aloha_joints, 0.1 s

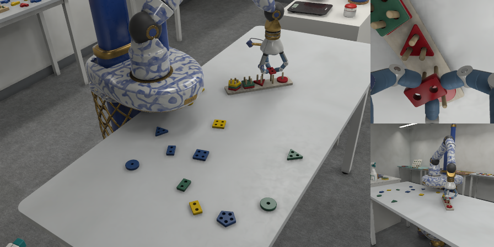R joints -82 50 -19 95 23 40 -37, 242 464 59, 0 -1 -100, 3 100 -1, 27, tips 0 -23 132, 17 10 131, -20 11 131. Torso joints 537. Base. Camera 1133 -716 833, -64 51 -57, 66 75 -7
[-1.430, 0.867, -0.328, 1.649, 0.395, 0.699, -0.642, 0.19, 0.000, -0.023, 0.132, 0.017, 0.010, 0.131, -0.020, 0.011, 0.131, 0.537, 0.000, 0.000, 0.000]

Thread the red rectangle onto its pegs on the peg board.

[-1.436, 0.889, -0.323, 1.611, 0.387, 0.714, -0.629, 0.09, 0.000, -0.017, 0.128, 0.016, 0.008, 0.130, -0.016, 0.004, 0.128, 0.537, 0.000, 0.000, 0.000]
